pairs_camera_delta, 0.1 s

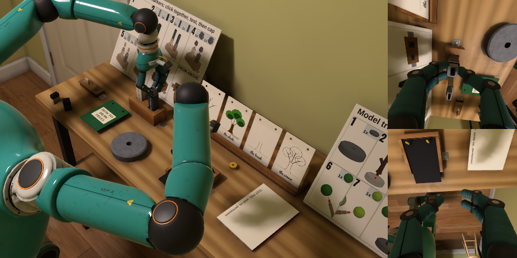R -8 110 1089, -1 74 67, 69 50 -53, 32, tips 0 -25 146, 12 24 147, -12 24 147. L -127 -125 1395, 3 72 69, -66 53 -53, 14, tips 0 17 145, 12 -14 146, -12 -15 146. Base. Camera 980, 1 -73 -68

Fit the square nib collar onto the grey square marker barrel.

R: position x=+0 y=+0 z=+0 grip=+1 thumb thumb_x=+0 thumb_y=+0 thumb_z=+0 index index_x=+0 index_y=+0 index_z=+0 middle middle_x=+0 middle_y=+0 middle_z=+0 | L: position x=+0 y=+4 z=+4 grip=-14 thumb thumb_x=+0 thumb_y=-14 thumb_z=-6 index index_x=+0 index_y=+12 index_z=-4 middle middle_x=+0 middle_y=+10 middle_z=-4 | base forward=+0 left=+0 turn_left=+0.0
